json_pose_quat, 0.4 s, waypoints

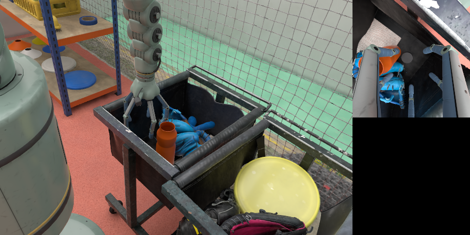R 475 82 553, -1 0 -100, 31 95 0, 112, tips 0 -62 192, 60 -19 191, 36 50 192, -36 50 192, -60 -19 191. Camera -11 -498 1190, 59 52 -62, 71 -70 8
{"arm": {"position": [0.475, 0.082, 0.553], "rotation": [0.007, -0.158, -0.987, 0.001], "gripper": 0.112, "thumb": [0.000, -0.062, 0.192], "index": [0.060, -0.019, 0.191], "middle": [0.036, 0.050, 0.192], "ring": [-0.036, 0.050, 0.192], "little": [-0.060, -0.019, 0.191]}}

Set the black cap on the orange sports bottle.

{"arm": {"position": [0.476, 0.081, 0.421], "rotation": [0.001, -0.158, -0.988, 0.000], "index": [0.060, -0.020, 0.191], "little": [-0.060, -0.020, 0.191]}}
